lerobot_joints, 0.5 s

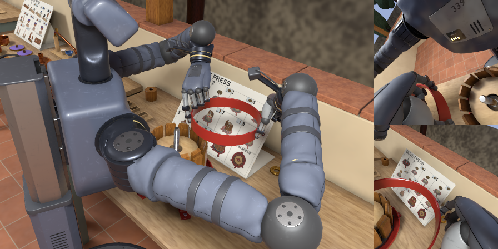R joints 100 63 -78 115 113 -66 17, 446 -152 332, -23 25 -94, 73 69 0, 44, tips 7 9 123, 12 90 125, 6 45 63, -10 43 56, -22 42 51. L joints 85 23 -57 117 115 -83 -41, 317 -24 331, 16 -16 -97, 72 70 0, 42, tips 24 -10 125, 20 -89 126, 6 -45 63, -10 -42 56, -22 -41 51. Torso joints 624. Base. Camera -74 -744 833, 37 74 -56, 90 -42 4
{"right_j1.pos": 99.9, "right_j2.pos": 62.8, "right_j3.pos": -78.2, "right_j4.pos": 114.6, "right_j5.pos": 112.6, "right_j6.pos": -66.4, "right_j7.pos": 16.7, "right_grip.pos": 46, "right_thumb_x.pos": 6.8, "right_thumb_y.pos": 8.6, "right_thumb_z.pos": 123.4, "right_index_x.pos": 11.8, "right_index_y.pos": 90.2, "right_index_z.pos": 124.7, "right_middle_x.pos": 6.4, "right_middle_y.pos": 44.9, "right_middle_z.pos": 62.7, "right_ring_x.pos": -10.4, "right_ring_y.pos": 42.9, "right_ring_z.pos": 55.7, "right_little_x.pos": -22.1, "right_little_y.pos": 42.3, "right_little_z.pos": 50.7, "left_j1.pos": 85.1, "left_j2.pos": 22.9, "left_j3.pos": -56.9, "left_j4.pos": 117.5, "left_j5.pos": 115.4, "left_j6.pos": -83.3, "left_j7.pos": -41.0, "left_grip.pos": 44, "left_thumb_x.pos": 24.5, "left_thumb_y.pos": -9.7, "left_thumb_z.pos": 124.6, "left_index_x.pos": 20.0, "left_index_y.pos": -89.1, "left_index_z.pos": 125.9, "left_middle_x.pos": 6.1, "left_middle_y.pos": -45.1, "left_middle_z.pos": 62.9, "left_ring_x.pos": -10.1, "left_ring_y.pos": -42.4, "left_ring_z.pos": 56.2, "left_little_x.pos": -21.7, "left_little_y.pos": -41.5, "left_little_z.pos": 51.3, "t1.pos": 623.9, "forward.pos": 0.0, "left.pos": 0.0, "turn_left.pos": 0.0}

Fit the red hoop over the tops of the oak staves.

{"right_j1.pos": 99.9, "right_j2.pos": 62.5, "right_j3.pos": -78.0, "right_j4.pos": 115.4, "right_j5.pos": 113.2, "right_j6.pos": -66.3, "right_j7.pos": 16.9, "right_grip.pos": 30, "right_thumb_x.pos": 15.3, "right_thumb_y.pos": 16.0, "right_thumb_z.pos": 123.9, "right_index_x.pos": 15.8, "right_index_y.pos": 76.3, "right_index_z.pos": 125.4, "right_middle_x.pos": 6.4, "right_middle_y.pos": 45.0, "right_middle_z.pos": 62.6, "right_ring_x.pos": -10.6, "right_ring_y.pos": 43.2, "right_ring_z.pos": 55.6, "right_little_x.pos": -21.6, "right_little_y.pos": 42.2, "right_little_z.pos": 50.6, "left_j1.pos": 85.1, "left_j2.pos": 23.1, "left_j3.pos": -56.8, "left_j4.pos": 117.5, "left_j5.pos": 114.4, "left_j6.pos": -82.7, "left_j7.pos": -40.8, "left_grip.pos": 29, "left_thumb_x.pos": 16.2, "left_thumb_y.pos": -16.9, "left_thumb_z.pos": 124.4, "left_index_x.pos": 16.0, "left_index_y.pos": -77.0, "left_index_z.pos": 125.8, "left_middle_x.pos": 6.1, "left_middle_y.pos": -44.4, "left_middle_z.pos": 62.7, "left_ring_x.pos": -10.6, "left_ring_y.pos": -42.0, "left_ring_z.pos": 56.7, "left_little_x.pos": -21.1, "left_little_y.pos": -40.7, "left_little_z.pos": 51.5, "t1.pos": 624.1, "forward.pos": -34.5, "left.pos": -1.7, "turn_left.pos": 6.0}
